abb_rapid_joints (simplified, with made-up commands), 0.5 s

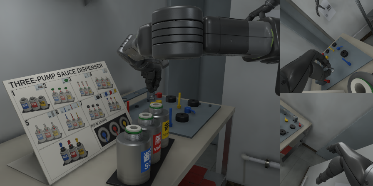R joints -55 145 54 47 138 -65 -31, 630 -316 369, 0 0 -100, 83 56 0, 96, tips 15 -12 123, 21 106 124, 4 106 125, -13 107 122, -28 104 102. L joints 70 105 -80 111 140 -42 -76, 358 412 180, 30 -14 -94, -55 78 -29, 7, tips 16 -34 124, 23 -52 124, 6 -60 126, -10 -43 56, -22 -42 51. Torso joints 329. Base. Camera -483 796 421, 89 -36 -27, -37 -93 0
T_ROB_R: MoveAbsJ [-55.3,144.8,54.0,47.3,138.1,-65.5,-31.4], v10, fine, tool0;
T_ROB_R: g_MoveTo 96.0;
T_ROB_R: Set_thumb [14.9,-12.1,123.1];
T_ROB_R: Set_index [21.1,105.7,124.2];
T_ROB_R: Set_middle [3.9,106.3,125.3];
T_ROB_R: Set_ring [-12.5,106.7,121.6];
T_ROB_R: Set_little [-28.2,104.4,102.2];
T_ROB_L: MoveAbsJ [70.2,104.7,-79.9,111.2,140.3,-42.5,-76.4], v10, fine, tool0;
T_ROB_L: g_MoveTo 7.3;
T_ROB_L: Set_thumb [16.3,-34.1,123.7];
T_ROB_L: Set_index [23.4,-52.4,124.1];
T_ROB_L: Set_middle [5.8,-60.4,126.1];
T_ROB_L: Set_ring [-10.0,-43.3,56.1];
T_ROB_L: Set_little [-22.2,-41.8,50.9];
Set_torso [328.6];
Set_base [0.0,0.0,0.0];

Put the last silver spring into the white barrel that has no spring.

T_ROB_R: MoveAbsJ [-55.2,144.8,54.0,47.2,138.1,-65.5,-31.4], v10, fine, tool0;
T_ROB_R: Set_thumb [14.9,-12.0,123.1];
T_ROB_L: MoveAbsJ [83.8,118.8,-91.8,108.3,154.0,-63.7,-94.9], v300, fine, tool0;
T_ROB_L: g_MoveTo 0.0;
T_ROB_L: Set_thumb [15.1,-42.0,121.2];
T_ROB_L: Set_index [23.2,-51.6,123.8];
T_ROB_L: Set_middle [5.6,-52.3,122.9];
T_ROB_L: Set_ring [-10.0,-43.4,56.0];
T_ROB_L: Set_little [-22.0,-41.8,50.8];
